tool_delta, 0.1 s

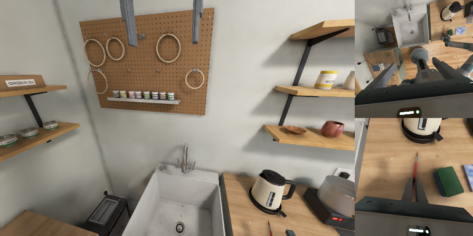R 476 811 293, 23 83 51, 91 0 -41, 10. L -32 -63 296, 0 100 0, 98 0 -22, 128. Head 13 22. Camera 1708, 0 38 93, 100 0 0

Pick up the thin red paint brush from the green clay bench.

R503500497500500500490 L500500500500500500500 E500500
